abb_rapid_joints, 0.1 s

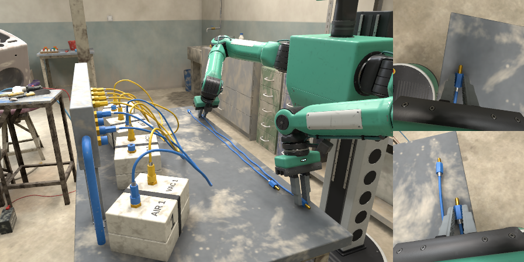R joints 103 71 -124 132 -118 102 -26, 399 -446 820, -1 -58 -82, -100 2 0, 15. L joints 101 56 -118 133 -103 92 -13, 410 307 818, 0 34 -94, 100 -1 0, 15. Torso joints 536. Base. Camera 892 829 1270, -32 -88 -36, -94 35 -1
T_ROB_R: MoveAbsJ [102.6,70.9,-124.2,131.8,-118.2,102.5,-26.3], vmax, fine, tool0;
T_ROB_R: g_MoveTo 15.3;
T_ROB_L: MoveAbsJ [100.7,56.2,-117.8,132.8,-103.5,91.6,-13.4], vmax, fine, tool0;
T_ROB_L: g_MoveTo 15.3;
Set_torso [536.1];
Set_base [0.0,0.0,0.0];

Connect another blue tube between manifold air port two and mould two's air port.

T_ROB_R: MoveAbsJ [106.8,70.6,-123.5,133.0,-113.7,104.7,-26.2], vmax, fine, tool0;
T_ROB_R: g_MoveTo 0.3;
T_ROB_L: MoveAbsJ [103.8,55.7,-116.9,133.4,-99.9,92.9,-13.8], vmax, fine, tool0;
T_ROB_L: g_MoveTo 0.4;
Set_torso [535.1];
Set_base [0.1,-0.1,0.0];
